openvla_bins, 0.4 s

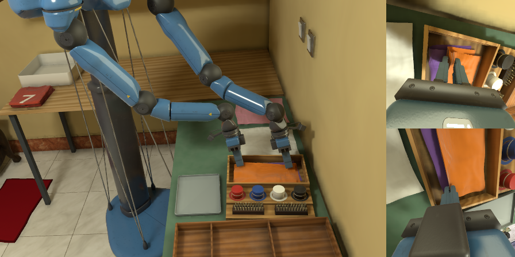R 192 141 1550, 29 92 26, -12 31 -94, 2. L 383 142 1517, 30 92 27, -12 32 -94, 16. Base. Camera 1798, -9 -84 -54

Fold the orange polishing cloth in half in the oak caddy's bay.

128 128 128 128 128 128 0 128 121 125 130 128 128 36 128 128 128
